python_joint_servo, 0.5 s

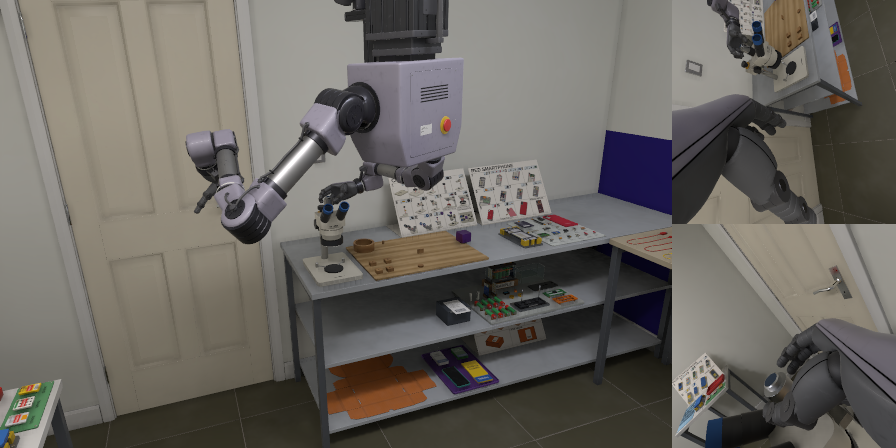R joints 19 22 72 95 -72 -3, 538 -204 1091, -22 93 -30, 97 22 -1, 46, tips 15 16 125, 23 77 125, 5 77 125, -11 40 66, -27 37 60. L joints 8 49 127 68 -90 -59, 451 359 1212, 34 25 -90, -12 97 23, 96, tips 15 12 123, 26 -106 124, 5 -106 125, -16 -106 122, -40 -102 103. Torso joints 762. Base. Camera -817 1097 1639, 67 -66 -33, -71 -70 -5
right.servo_j([0.329, 0.381, 1.262, 1.662, -1.264, -0.054])
right.gripper.move(0.046)
right.move_thumb(0.015, 0.016, 0.125)
right.move_index(0.023, 0.077, 0.125)
right.move_middle(0.005, 0.077, 0.125)
right.move_ring(-0.011, 0.040, 0.066)
right.move_little(-0.027, 0.037, 0.060)
left.servo_j([0.139, 0.853, 2.214, 1.185, -1.576, -1.028])
left.gripper.move(0.096)
left.move_thumb(0.015, 0.012, 0.123)
left.move_index(0.026, -0.106, 0.124)
left.move_middle(0.005, -0.106, 0.125)
left.move_ring(-0.016, -0.106, 0.122)
left.move_little(-0.040, -0.102, 0.103)
torso.move(0.762)
base.move(0.000, 0.000, 0.000)

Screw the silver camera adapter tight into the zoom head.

right.servo_j([0.377, 0.468, 1.241, 1.730, -1.306, -0.025])
left.servo_j([0.139, 0.854, 2.214, 1.186, -1.575, -1.028])
left.move_index(0.025, -0.106, 0.124)
left.move_ring(-0.017, -0.106, 0.122)
left.move_little(-0.040, -0.103, 0.103)
